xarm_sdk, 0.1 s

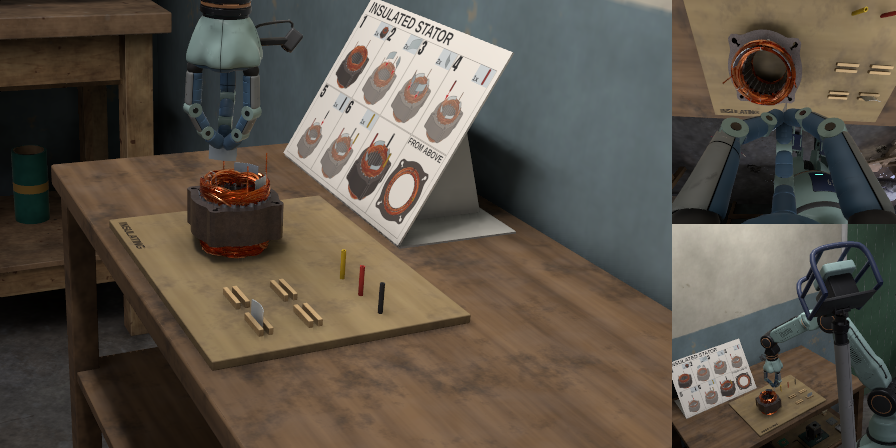R 427 303 972, 0 0 -100, -24 -97 0, 0, tips 0 -8 147, 7 3 147, -6 4 145. Base. Camera 269 -906 1349, 23 90 -37, 97 -22 5
arm.set_servo_cartesian([426.8, 303.3, 972.3, 179.7, 0.2, -13.7])
arm.set_gripper_position(0)
arm.move_thumb(0.0, -8.3, 147.1)
arm.move_index(7.4, 3.2, 146.7)
arm.move_middle(-5.8, 3.6, 145.4)
base.move(0.0, 0.0, 0.0)

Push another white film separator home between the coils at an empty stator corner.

arm.set_servo_cartesian([427.0, 305.3, 958.3, 179.9, -0.3, -23.2])
arm.move_thumb(0.0, 0.0, 143.0)
arm.move_index(1.9, -2.2, 143.2)
arm.move_middle(-0.4, -2.1, 141.4)
